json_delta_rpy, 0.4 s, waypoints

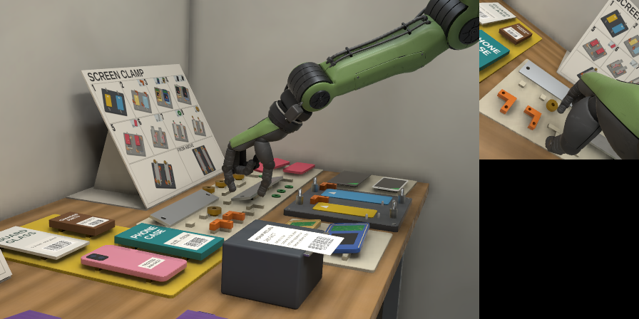R 357 -432 68, 0 -3 -100, 81 -59 2, 27, tips 15 18 124, 15 76 126, 7 44 74, -10 40 66. Base. Camera 623 624 345, -23 -95 -20, -97 22 4

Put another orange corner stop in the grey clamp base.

{"arm": {"position": {"x": 20.0, "y": 14.3, "z": -24.4}, "rotation": {"roll": 1.2, "pitch": 0.4, "yaw": 0.5}, "thumb": {"thumb_x": 0.2, "thumb_y": 0.3, "thumb_z": 0.1}, "index": {"index_x": 0.0, "index_y": 0.5, "index_z": 0.0}, "middle": {"middle_x": 0.0, "middle_y": -0.7, "middle_z": -0.7}, "ring": {"ring_x": 0.0, "ring_y": 0.1, "ring_z": -0.4}}}
